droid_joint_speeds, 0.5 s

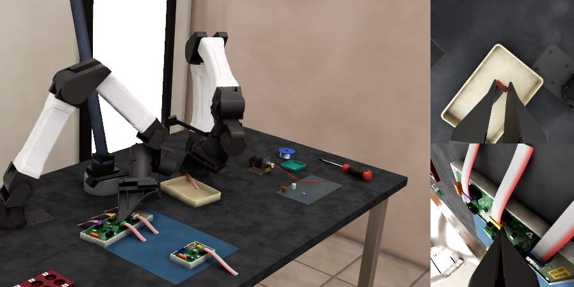R joints 75 28 106 70 135 43, 219 -91 25, 61 -47 -64, -39 53 -75, 0. L joints 23 -11 134 71 71 49, 138 171 71, -35 -21 -91, -48 88 -2, 16. Camera 1462 -980 779, -68 65 -34, 67 74 7

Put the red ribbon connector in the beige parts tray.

[0.00, 0.00, 0.00, 0.00, 0.00, 0.00, 1.00, 0.00, 0.15, 0.27, -0.39, 0.02, -0.01, 0.92]
